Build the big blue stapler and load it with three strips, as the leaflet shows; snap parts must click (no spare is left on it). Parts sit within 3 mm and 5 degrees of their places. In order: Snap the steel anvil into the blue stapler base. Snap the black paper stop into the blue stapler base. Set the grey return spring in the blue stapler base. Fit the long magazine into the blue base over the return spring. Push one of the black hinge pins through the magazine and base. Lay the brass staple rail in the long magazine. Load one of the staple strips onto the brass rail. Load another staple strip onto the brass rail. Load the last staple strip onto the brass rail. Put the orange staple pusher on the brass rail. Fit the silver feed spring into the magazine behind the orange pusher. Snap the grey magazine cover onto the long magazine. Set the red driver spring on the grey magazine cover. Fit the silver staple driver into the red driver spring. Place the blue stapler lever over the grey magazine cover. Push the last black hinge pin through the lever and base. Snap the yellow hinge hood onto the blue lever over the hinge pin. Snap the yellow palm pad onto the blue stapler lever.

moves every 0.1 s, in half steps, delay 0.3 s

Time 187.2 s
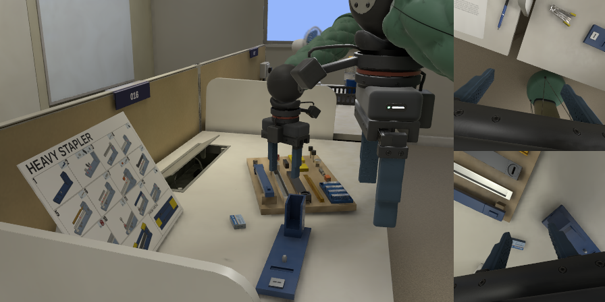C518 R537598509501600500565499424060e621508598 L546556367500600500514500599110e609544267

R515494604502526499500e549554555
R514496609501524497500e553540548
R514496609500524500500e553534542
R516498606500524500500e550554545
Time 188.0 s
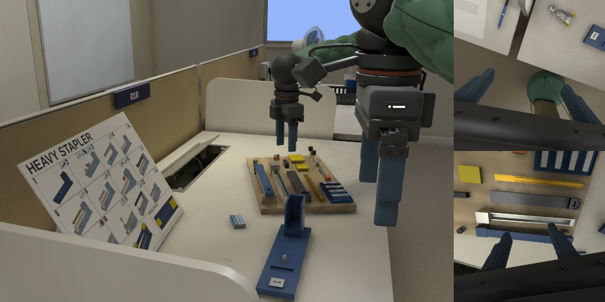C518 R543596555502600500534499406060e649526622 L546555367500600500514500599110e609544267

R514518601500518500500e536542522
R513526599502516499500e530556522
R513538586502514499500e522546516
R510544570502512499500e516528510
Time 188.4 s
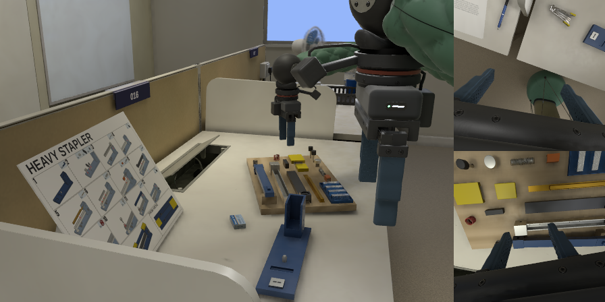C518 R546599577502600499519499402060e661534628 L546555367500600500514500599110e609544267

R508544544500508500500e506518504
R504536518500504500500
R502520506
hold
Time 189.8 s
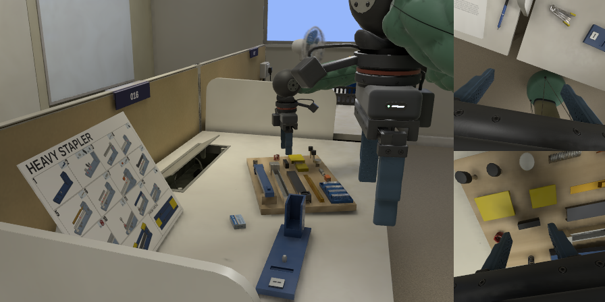C518 R548612593503600500510499400060e666543631 L546555367500600500514500599110e609544267

R502540499
R500532500
R502524499
R502518499
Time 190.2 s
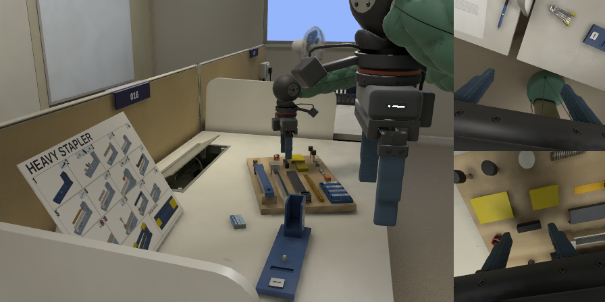C518 R548616593503600501510500400060e666544631 L546555367500600500514500599110e609544267

R501512497
R501504497
hold
R502498499
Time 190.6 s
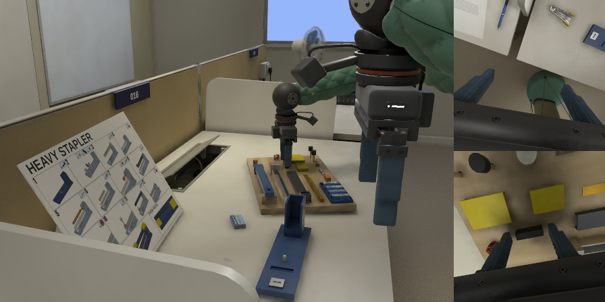C518 R548622593503600501510500400060e665546631 L546555367500600500514500599110e609544267

R502496499500500500460
R502496499500500500460
R502496499500500500460
R502496499500500500490
R502496499500500500490
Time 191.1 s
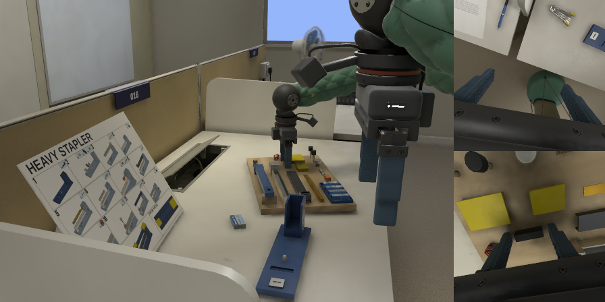C518 R548623593503600501510500400054e665546631 L546555367500600500514500599110e609544267

R501496497500500500490
hold
hold
R502498499
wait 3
R501476496e486486494
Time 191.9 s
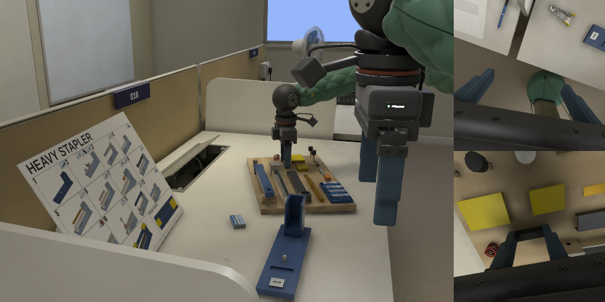C518 R548623593503600500510500400043e665546631 L546555367500600500514500599110e609544267

R501454485500496500500
R497440459500492500500
R495442432500488500500
R491448413500484500500e451464480
R491454402500482500500
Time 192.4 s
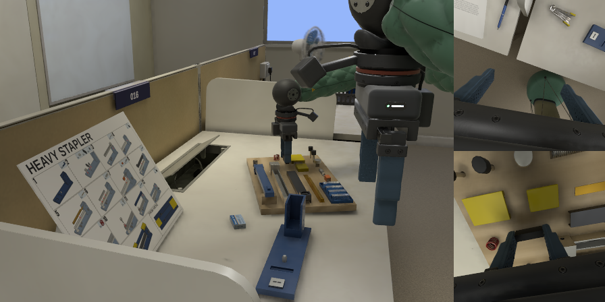C518 R547616589503600500513500401043e664543631 L546555367500600500514500599110e609544267

R490460398500482500500
R490468398498480501500
R492474397498478501500e435470468
R492476397498476501500e434466465
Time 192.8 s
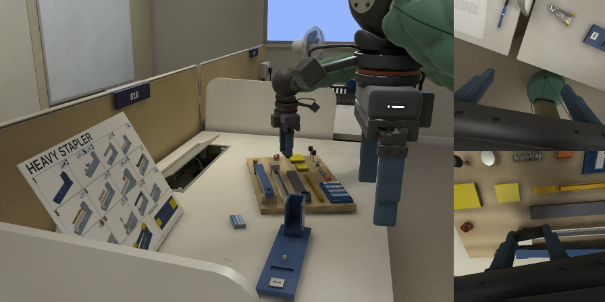C518 R545606569502600501525501403043e655537627 L546556367500600500514500599110e609544267

R491478394498476501500e429472462
R489480394498476501500e426476459
R490484396500474500500e425476455
R491486396500472500500e426476453
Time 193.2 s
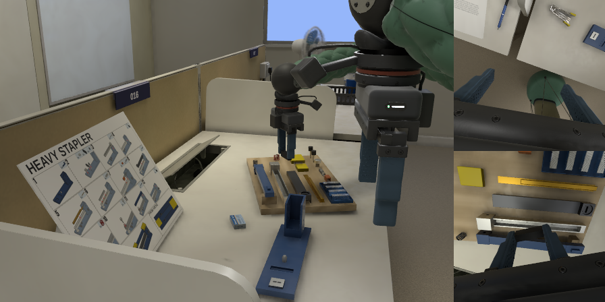C518 R543602550502600501539500408043e646531622 L546555367500600500514500599110e609544267

R491490394498472501500e425480449
R490490396498474501500e426484446
R491492396499472503500e425486442
R491494396499472503500e426488440
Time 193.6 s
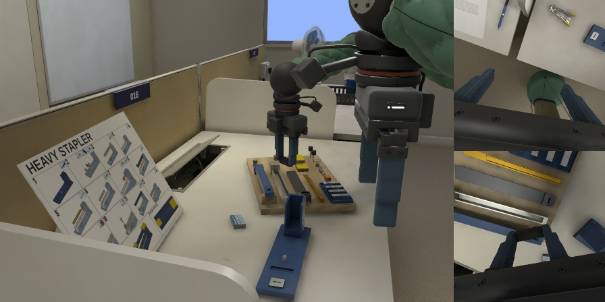C518 R540599524502600501559500419043e629524611 L546556367500600500514500599110e609544267

R491496394498472501500e425490436
R490500396498474501500e426494434
R490502398498474501500e427498429
R490504398498476501500e428502427
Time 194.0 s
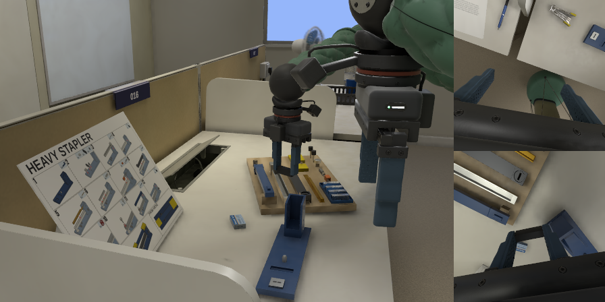C518 R537598501501600501574500433043e614520599 L546556367500600500514500599110e609544267

R492508397498476501500e429506424
R491512396499476503500e430508420
R490518398499478503500e431512417
R491522400498478501500e436518418
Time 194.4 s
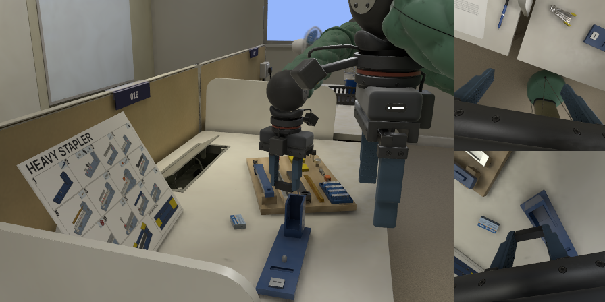C518 R534600479501600501585499448043e599519584 L546556367500600500514500599110e609544267

R491532402498480501500
R492540410498482501500
R493550427498484501500
R497556444499488503500
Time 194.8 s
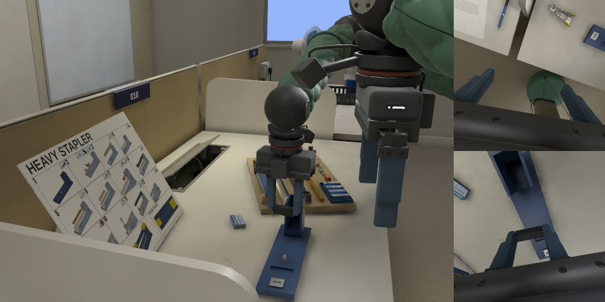C518 R531605457500600500593500462043e586521567 L546556367500600500514500599110e609544267

R498552469501492502500
R499540485500494500500e479526475
R501526496
R502512499
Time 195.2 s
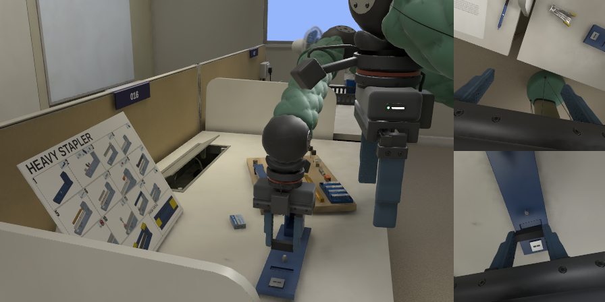C518 R530617444500600501596500471043e578528556 L546556367500600500514500599110e608544267

hold
hold
hold
hold
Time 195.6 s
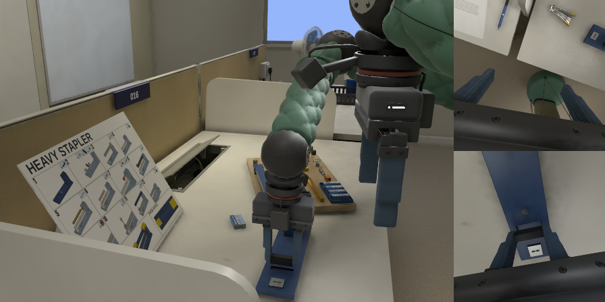C518 R530621443500600500596500473043e577529555 L546556367500600500514500599110e609543267

R503498503
R504498505
R504498505
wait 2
R502506499
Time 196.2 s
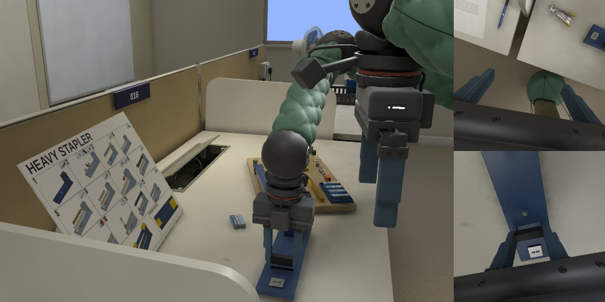C518 R530621444500600500596500473043e577529555 L546556367500600500514500599110e609543267

R500516500
R501516502499500503500
R503512501
R503504501
hold
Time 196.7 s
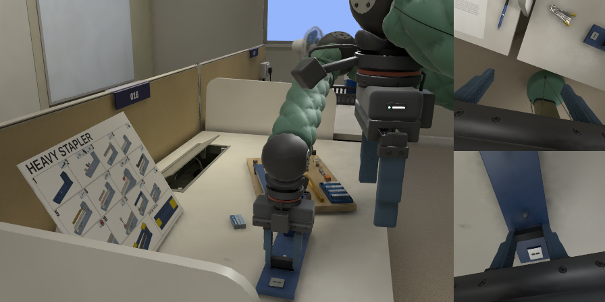C518 R530623443500600500596500473043e577531555 L546556367500600500514500599110e609543267

hold
hold
R503500501
R503504501
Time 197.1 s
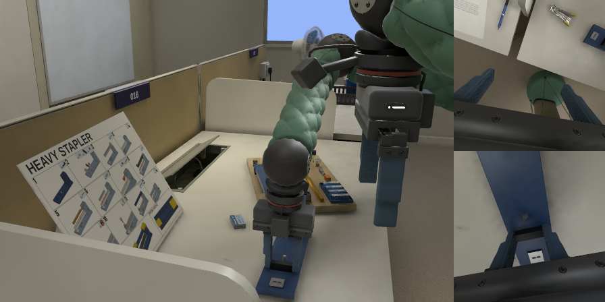C518 R530625443499600500596500473043e576532555 L546556367500600500514500599110e609543267

R503508501
R503514501
R501516502
R501518502
R501520502
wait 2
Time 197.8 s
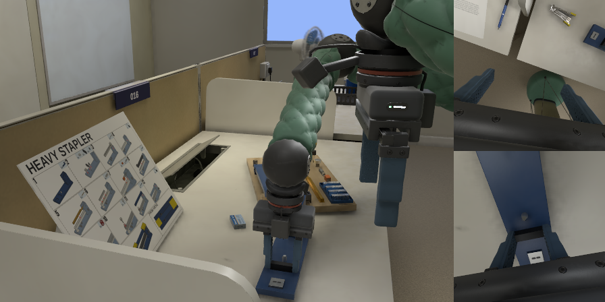C518 R530625443499600500596501473043e576532555 L546555367500600500514500599110e609543267

R501512502
R501506502
R501502502
R501498502500500500513
hold
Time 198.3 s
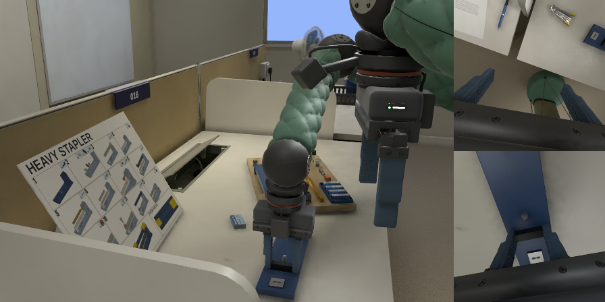C518 R530625443500600500596500473043e576532555 L546556367500600500514500599110e608544267

hold
hold
hold
hold
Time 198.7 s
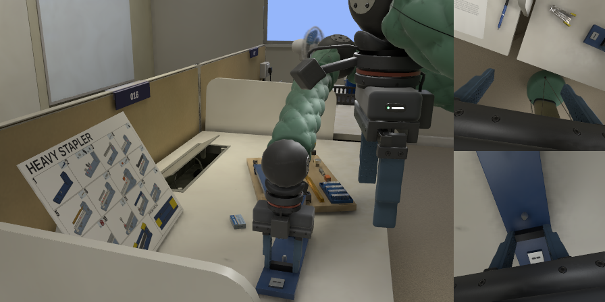C518 R530626443500600500596500473056e576532555 L546556367500600500514500599110e609543267

R503476501
R502452506
R500432525e516472516
R499426549500500500478e526470534
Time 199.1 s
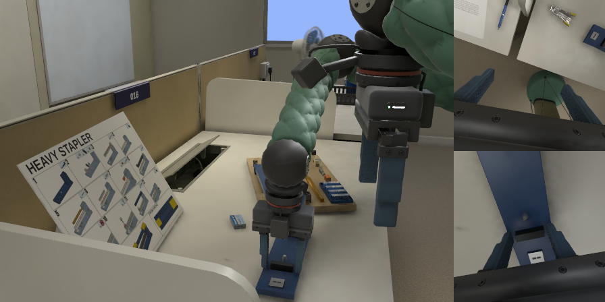C518 R530624443500600500596500473056e577531555 L546556367500600500514500599110e609543267

R499430574e536474553
R497444589
R495456601
R496464604
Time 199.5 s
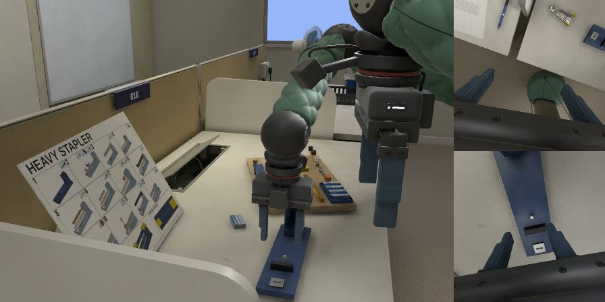C518 R529610453500600500596500473035e583524564 L546556367500600500514500599110e609543267

R498470604
R497474606e546506563
R496480604e543508555
R495482607e546510557
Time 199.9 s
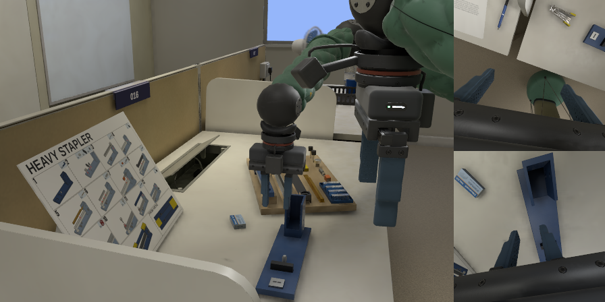C518 R528602475500600500596500473034e595523580 L546556367500600500514500599110e609544267

R497484606499500498500e544514553
R497486606e546514550
R496488611 L503498501
R497490608502500499500
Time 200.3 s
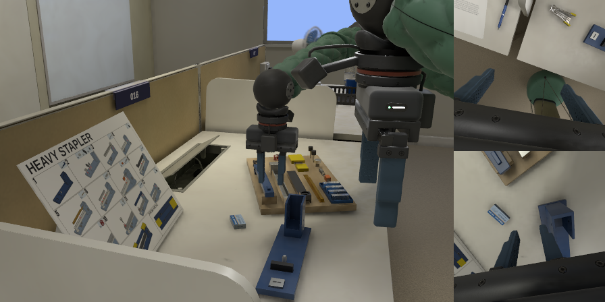C518 R527599494500600500596500473034e604524591 L546556367500600500514500599110e609544267

R497492608
R495496609e541516537
R497498606e538516532
R497496606e537518530
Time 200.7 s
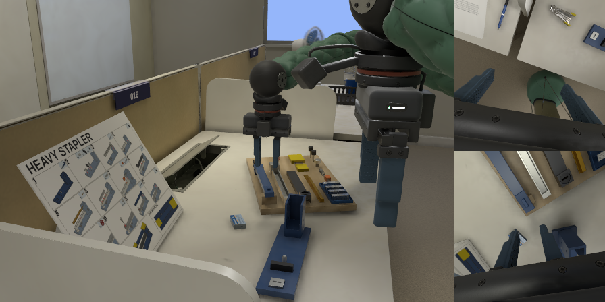C518 R526597517501600500596499473034e616527603 L546556367500600500514500599110e609544267

R496500611e534518527
R497502608501500497500
R496504611
R495508609
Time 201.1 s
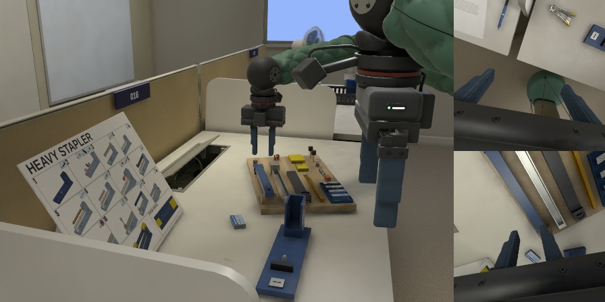C518 R525597543501600500596499473034e630531614 L546556367500600500514500599110e609544267

R497510606e527518519
R496512604
R496518604
R497526602
